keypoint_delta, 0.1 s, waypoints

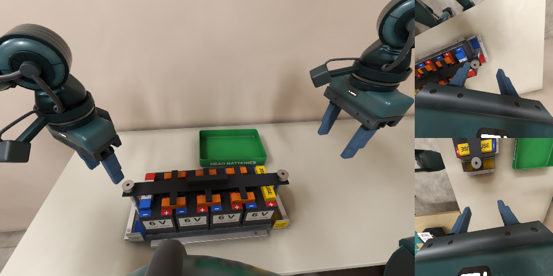R 260 254 276, 0 100 -1, -19 1 98, 60. L -199 284 225, 0 100 0, -87 0 49, 60. Base. Head -10 42. Camera 486, 0 67 74, 100 0 0

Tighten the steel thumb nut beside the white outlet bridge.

R501500500498500500499500500 L447472491491500477508501523 B500500500
